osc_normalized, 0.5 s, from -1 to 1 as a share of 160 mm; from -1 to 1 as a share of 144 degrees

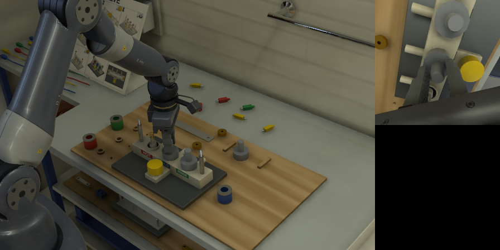R 516 95 856, 1 1 -100, -75 -66 -1, 26. Base. Camera -160 -925 1768, 48 66 -57, 78 -62 -7

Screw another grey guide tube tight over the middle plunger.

[-0.004, 0.001, -0.003, 0.000, 0.001, 0.029, 1.00, 0.000, 0.000, 0.000]
